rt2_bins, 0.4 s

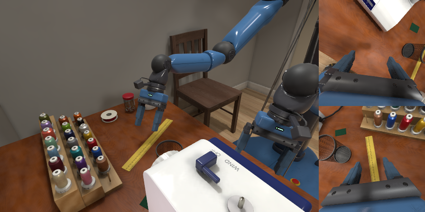R 821 -175 837, 52 25 -82, 43 -90 0, 63. L 673 156 853, 34 -4 -94, 52 -83 23, 94. Camera 1064 313 1251, -45 -72 -53, -83 55 -6

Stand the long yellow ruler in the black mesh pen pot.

0 129 128 123 128 128 128 84 128 128 124 128 128 128 0
